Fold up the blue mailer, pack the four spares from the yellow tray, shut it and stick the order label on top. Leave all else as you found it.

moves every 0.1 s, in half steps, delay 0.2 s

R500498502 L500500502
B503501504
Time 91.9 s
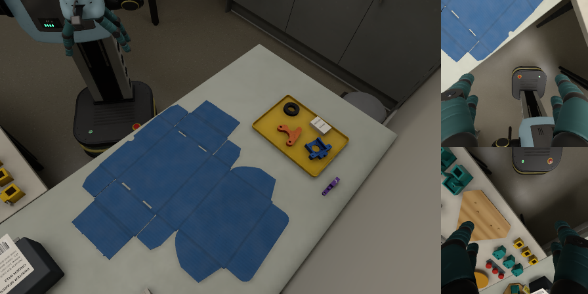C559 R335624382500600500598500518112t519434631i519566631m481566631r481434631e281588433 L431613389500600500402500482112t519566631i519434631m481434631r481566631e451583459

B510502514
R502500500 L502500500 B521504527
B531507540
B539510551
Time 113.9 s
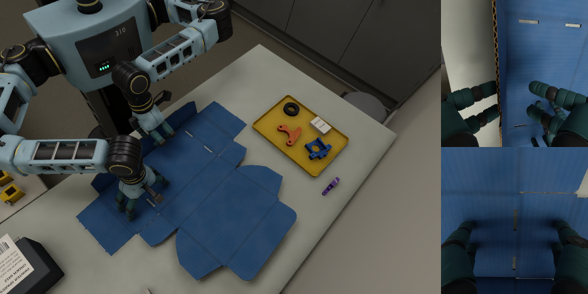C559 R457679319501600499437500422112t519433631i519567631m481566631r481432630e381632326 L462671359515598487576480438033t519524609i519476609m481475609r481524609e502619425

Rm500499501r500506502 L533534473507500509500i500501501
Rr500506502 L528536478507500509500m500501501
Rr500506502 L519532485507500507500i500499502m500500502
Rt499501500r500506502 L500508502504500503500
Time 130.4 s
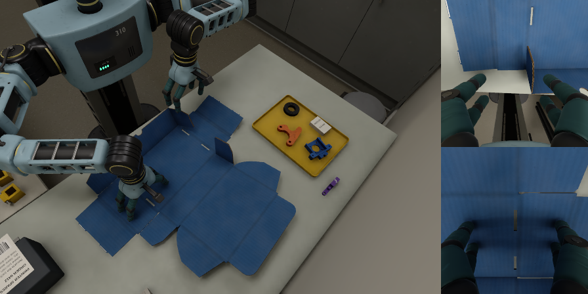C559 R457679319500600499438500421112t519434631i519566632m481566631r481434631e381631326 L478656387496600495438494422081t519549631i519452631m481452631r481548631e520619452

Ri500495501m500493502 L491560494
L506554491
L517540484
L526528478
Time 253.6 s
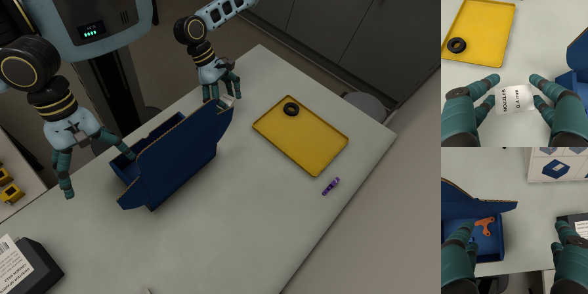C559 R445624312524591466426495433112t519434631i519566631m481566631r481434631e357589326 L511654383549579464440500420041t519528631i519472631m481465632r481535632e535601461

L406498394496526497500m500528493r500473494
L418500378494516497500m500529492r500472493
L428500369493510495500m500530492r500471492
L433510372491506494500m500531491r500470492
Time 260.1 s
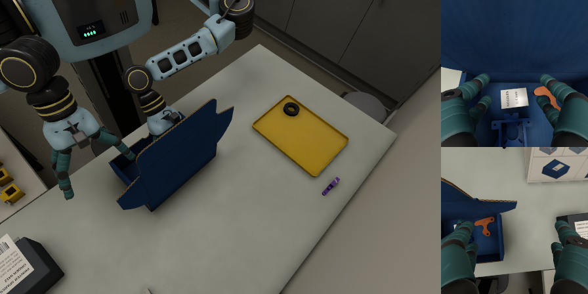C559 R445624312524591467426495433112t519434631i519566631m481566631r481434631e357588326 L483658343548574454431500428070t519543631i519457631m481457631r481543631e515605416

hold
hold
L524498542507502507500t500497500i500504500m500503500r500496500
L550498583516506515500t500495500i500506500m500505500r500495500
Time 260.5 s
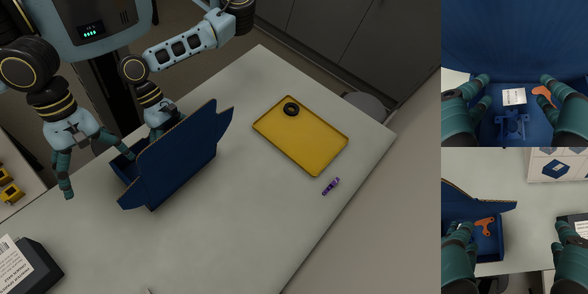C559 R445624311524591467426495433112t519434631i519566631m481566631r481434631e357588326 L482654344548574454431500427070t519543631i519457631m481457631r481543631e515603416

L569496616523508522500r500495500
L576498630526508524500t500499500i500501500m500501500r500499500
L582498631526510524500t500496500i500507500m500507500r500493500
L587500625525514522500t500499500i500501500m500501500r500499500
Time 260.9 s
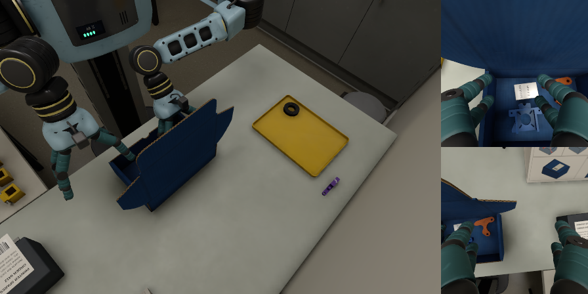C559 R445624311524591467426495433112t519434631i519566631m481566631r481434631e357588326 L488654353543580458429500429062t519539631i519461631m481461631r481539631e523603425

L605502604520524517500t500495500i500507500m500507500r500493500
L621506580514534512500t500499500i500499500m500499500r500501500
L637508556509542506500m500499500r500501500
L645510541504548503500t500501500m500498500r500502500
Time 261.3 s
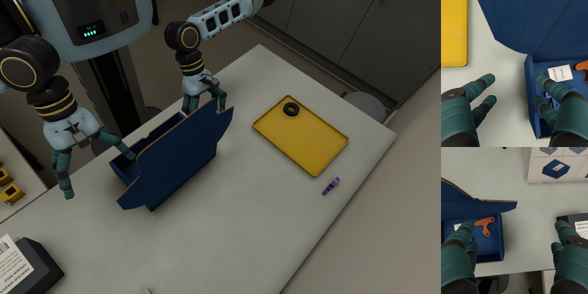C559 R445624312524591467426495433112t519434631i519566631m481566631r481434631e357588326 L501654373529589466424500435056t519537631i519465631m481464631r481536631e533602451

L648512536500550500500
L650514538498552498500
L647518544498552498500
L646520550498552498500
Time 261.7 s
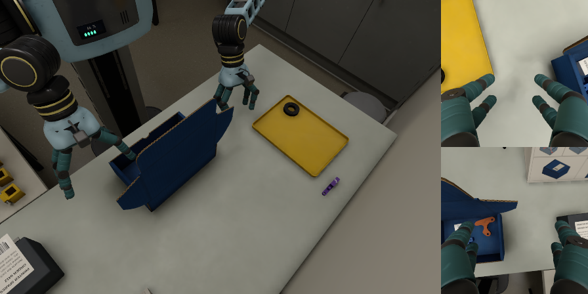C559 R445624312524591467426495433112t519434631i519566631m481566631r481434631e357588326 L523656380517592464410499456056t519536631i519464631m481464631r481536631e534603474

L643522553498552498500
L641524557498552498500
L641524557498552498500
L633524554498550498500e507502481
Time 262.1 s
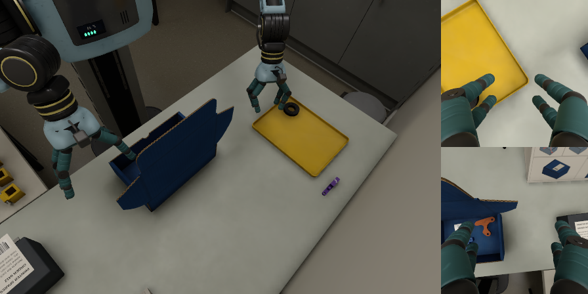C559 R445624312524591466426495433112t519434631i519566631m481566631r481434631e357588326 L547659387506591460401499484056t519536631i519464631m481464631r481536631e532604485

L595516539498538498500
hold
L519500509
hold
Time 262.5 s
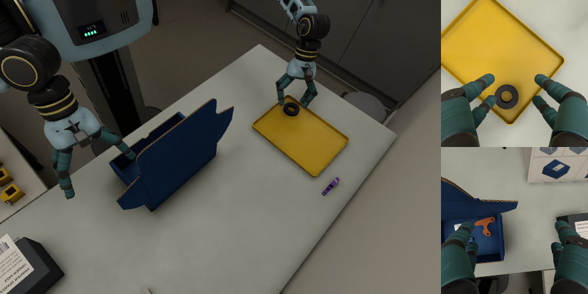C559 R445624312524591466426494433112t519434631i519566631m481566631r481434631e357588326 L568663396494591459401498510056t519536631i519464631m481464631r481536631e532605484

hold
hold
L500528500t500502500i500497500m500498500r500502500
L500556500
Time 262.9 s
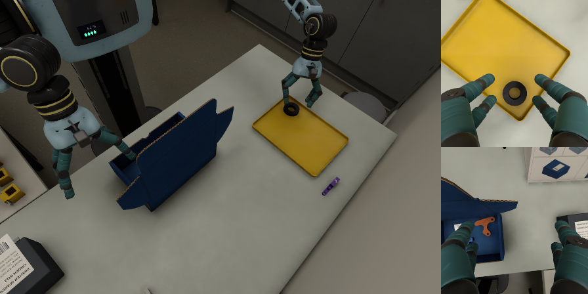C559 R445624312524591466426495433112t519434631i519566631m481566631r481434631e357588326 L570663397494591459401499514056t519536631i519464631m481464631r481536631e532605483

L498568500t500502500i500498500m500498500r500502500
L498562502500500498500
L498544502
L498528502
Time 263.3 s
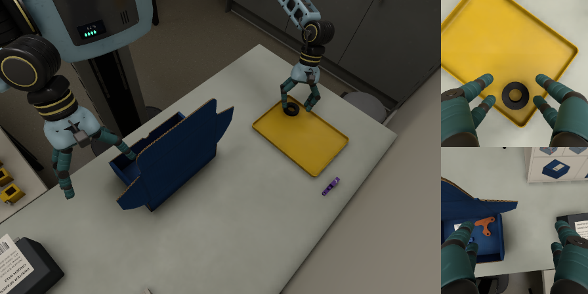C559 R445624312524591466426495433112t519434631i519566631m481566631r481434631e357588326 L570670397494591459401499514060t519538631i519462631m481462631r481538631e532607482

L498514502
hold
hold
hold
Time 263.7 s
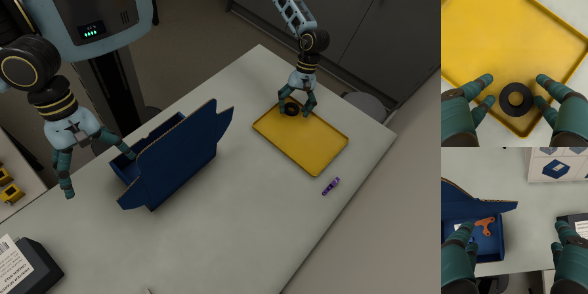C559 R445624312524591466426494433112t519434631i519566631m481566631r481434631e357588326 L570676397494591459401500514061t519538631i519462631m481462631r481538631e532608481

Lt500489500i500511500m500511500r500489500
Lt500497500i500505500m500505500r500495500
Lt500493499i500511499m500512499r500488499
Lt500490497i500517496m500518496r500481496
Lt500489497i500517496m500519496r500481496
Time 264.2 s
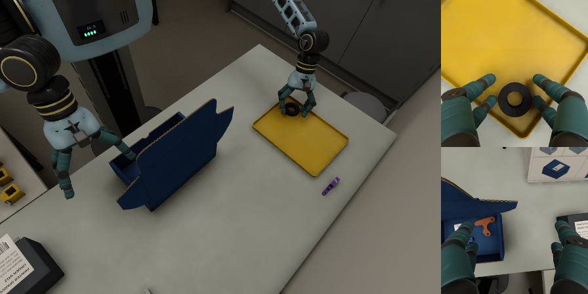C559 R445624312524591466426495433112t519434631i519566631m481566631r481434631e357588326 L570676397494591459401500514049t519532631i519467631m481466631r481534631e532608481

Lt500490498i500514497m500519496r500480496
Li500507499r500481496
Lt500499500i500502500m500517496r500483496
Lt500507503i500488504m500505501r500495501
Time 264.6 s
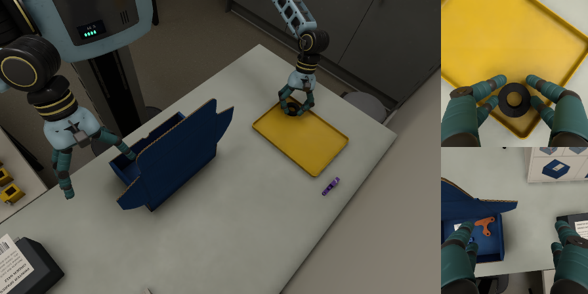C559 R445624312524591466426495433112t519434631i519566631m481566631r481434631e357588326 L570676397494591459401500514023t519522629i519483628m481469631r481531631e532608481

hold
Li500489503m500506500r500494501
Lm500508500r500493500
Lm500509499r500492499
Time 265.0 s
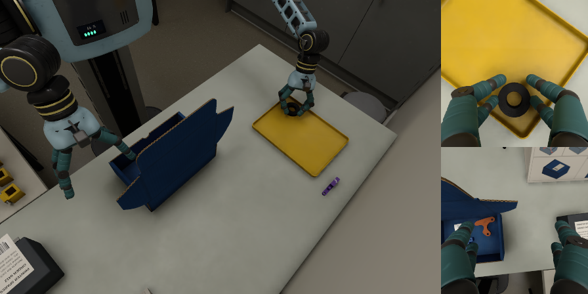C559 R445624312524591466426495433112t519434631i519566631m481566631r481434631e357588326 L570676397494591459401500514031t519526631i519478630m481468632r481531631e532608481

Lm500510499r500491499
L498498500m500511498r500490499
L498490500m500512498
L498478500m500513498r500489499
L498464500m500514497r500488498
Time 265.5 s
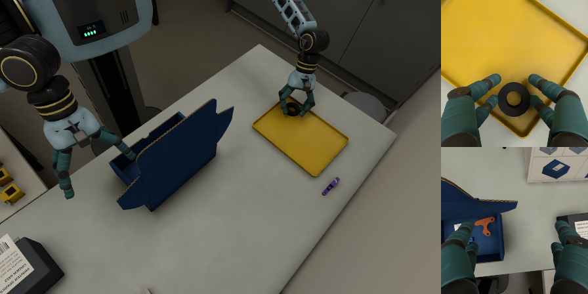C559 R445624312524591466426495433112t519434631i519566631m481566631r481434631e357589326 L570676397494591460401500514038t519527631i519473631m481468632r481531632e532608481

L498448502m500514497r500487497
L498434502m500515497r500486497
L498436502m500515497r500485497
Lm500516496r500484496
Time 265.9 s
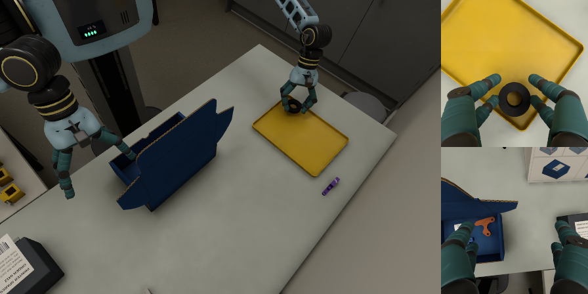C559 R445624312524591466426494433112t519434631i519566631m481566631r481434631e357588326 L570670397494591459401500514038t519527631i519473631m481469632r481532632e532607482

hold
L498492500m500517496r500483496
Lm500518496r500483496
Lm500518495r500482495
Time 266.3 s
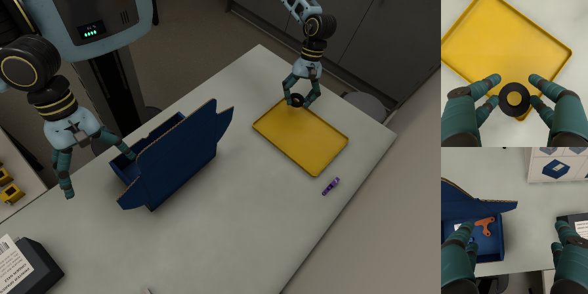C559 R445624312524591466426494433112t519434631i519566631m481566631r481434631e357588326 L570664397494591459401500514038t519527631i519473631m481469632r481531632e532605483

Lm500519495r500481495
Lr500481495
Lm500520495r500480495
L496498499m500521494r500480494
Lr500479494
Lm500522494
Lr500478494
Lm500523493
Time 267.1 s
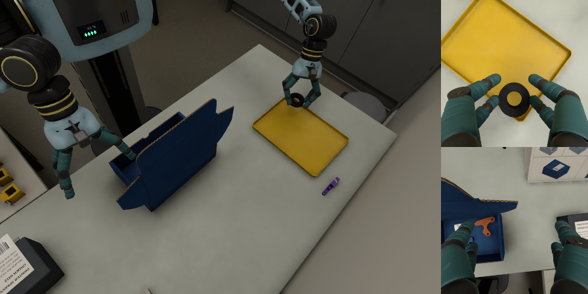C559 R445624312524591466426494433112t519434631i519566631m481566631r481434631e357588326 L570664396494591459401500514038t519527631i519473631m481470631r481530631e532605483

Lr500477494
Lm500524493
L490496498500498500500t500499500i500501500m500512497r500488497
L454490485500484500500t500495499i500506499m500510498r500491498
L412482468500468500500t500492498i500512497m500513497r500487497
L379474456500456500500t500489497i500517495m500519495r500481495
L364472452500452500500
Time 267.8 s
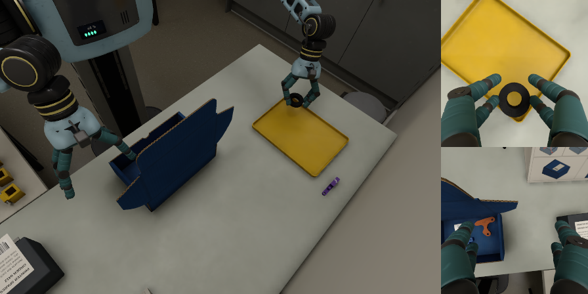C559 R445624312523591466426494433112t519434631i519566631m481566631r481434631e357588326 L568663396495591459401500512036t519526631i519474631m481469631r481531631e532605484

L358472449500450502500i500508497e506490485
L358472449498450502500t500507503i500489504m500507500r500492500e512490465
L358474453498448502500t500508503m500509500r500491500e514488450
L357478459498448502500i500488504m500510500r500489500
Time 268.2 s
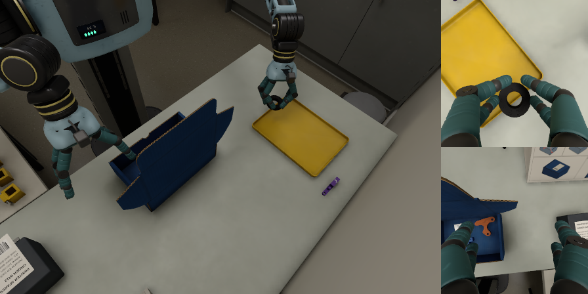C559 R445624312524591466426494433112t519434631i519566631m481566631r481434631e357588326 L552660389504592460400501491011t519516629i519489627m481470631r481531631e531604485

L354480464498448502500m500513499r500487499
L353484470500448502500m500514498r500486498
L351486470500450500500m500516497r500485497
L353488466500452500500m500517496r500483497e495488351
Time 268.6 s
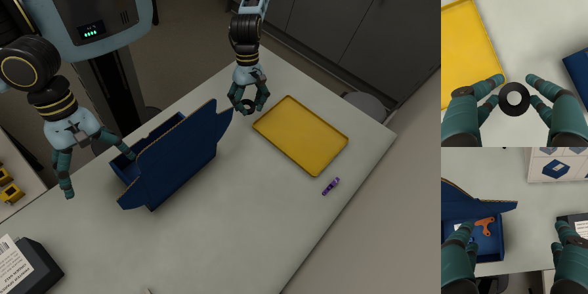C559 R445624312523591466426494433112t519434631i519566631m481566631r481434631e357589326 L526656381517591463408500460030t519523631i519477631m481468633r481531633e534603476

L362490450498458500500m500519496r500482496
L371494433498466500500m500520495r500480496
L380498416498472502500m500521495r500479495
L386500405500478502500m500522494r500478494
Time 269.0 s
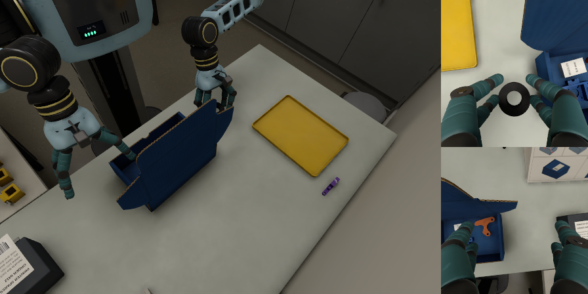C559 R445624312523591466426494433112t519434631i519566631m481566631r481434631e357589326 L506654376525591468420501440031t519524631i519477631m481469633r481531633e534601454

L390500399500482502500m500523493r500477494
L391502397498484502500m500524493r500476493
L391502396498484500500m500525492r500475493
L395506398498484502500m500526492r500474492
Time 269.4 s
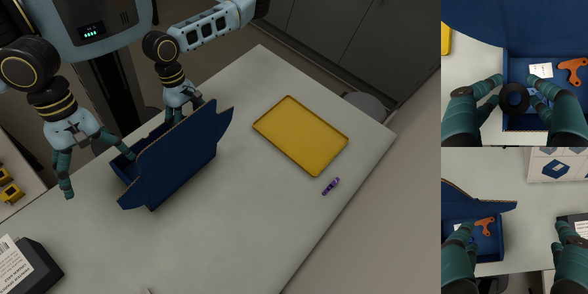C559 R445624312523591466426494433112t519434631i519566631m481566631r481434631e357589326 L485654360530591473432501427031t519524631i519477631m481470632r481530632e524601428

L405530412501478506500m500527491r500473491
L420558432504474511500m500528491r500472491
L445584461506472513500m500529490r500471490
L470596483506476513500m500530489r500470489
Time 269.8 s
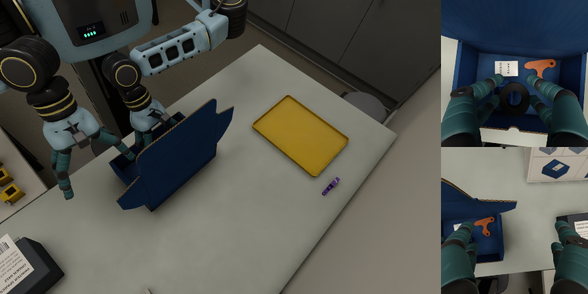C559 R445624311524591466426495433112t519434631i519566631m481566631r481434631e357589326 L469656344532592477440501420031t519524631i519477631m481470632r481530632e507602409

L490592498504482511500m500531489r500469489
L499580504m500532488r500468488
L499552504499496504500
L499528504m500533487r500467487
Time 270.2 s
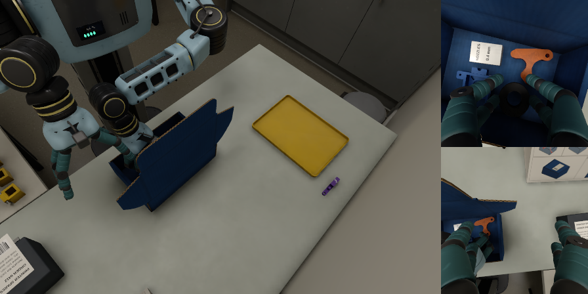C559 R445624311524591467426495433112t519434631i519566631m481566631r481434631e357589326 L461670339529595485451501413031t519524631i519477631m481470632r481529632e497610403

Lm500534486r500466486
Lm500535486r500465486
L502500502m500536485r500465485
Lm500537485r500464485
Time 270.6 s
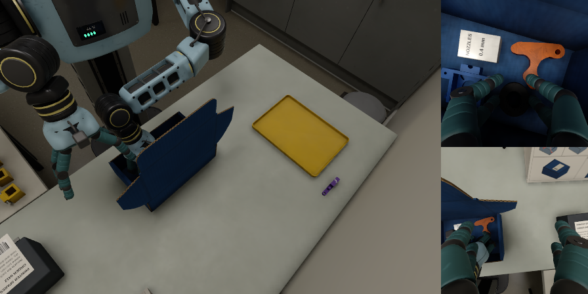C559 R445624312524591467426495433112t519434631i519566631m481566631r481434631e357589326 L461676339528595486453500412031t519524631i519477631m481471632r481529632e497613404

Lm500537484r500463484
Lm500538483r500462484
L502500502m500539483r500462483
L504500503r500461483
Lm500540482r500461482
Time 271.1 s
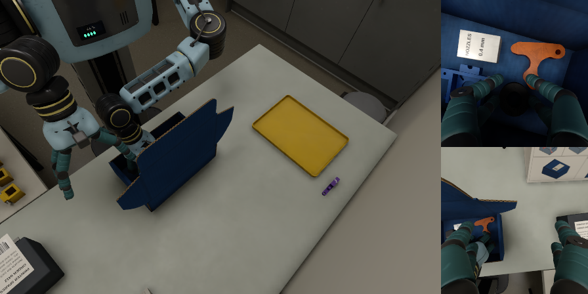C559 R445624312524591467426495433112t519434631i519566631m481566631r481434631e357589326 L461676339528595485453500412031t519524631i519477631m481471632r481529632e497613404

Lr500460482
Lm500541482
Lm500542481r500459481
hold
Lr500458481
Lt500513500i500487500m500531487r500469487
Lt500516500i500484500m500527489r500473489
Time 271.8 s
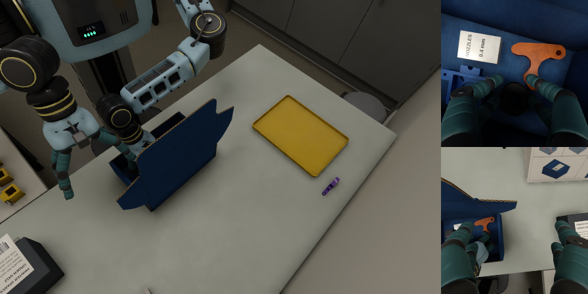C559 R445624312524591467426495433112t519434631i519566631m481566631r481434631e357589326 L462677339528595485453500412031t519524631i519477631m481471632r481528632e497613404

Lm500525490r500475490
Lm500524491r500476491
Lm500523492r500478492
Lm500521493r500479493
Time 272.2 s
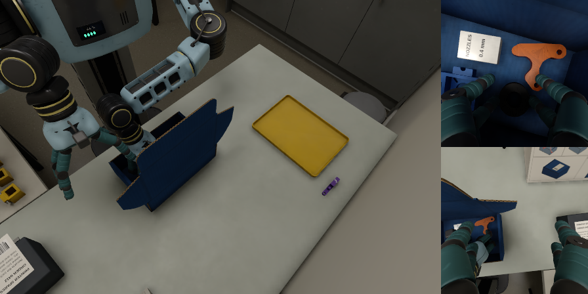C559 R445624312524591467426495433112t519434631i519566631m481566631r481434631e357589326 L462677339528595485453500412057t519537632i519464631m481471631r481529631e497613404

Lm500520493r500481493
Lm500518494r500482494
Lm500517495r500484495
Lm500515496r500485496
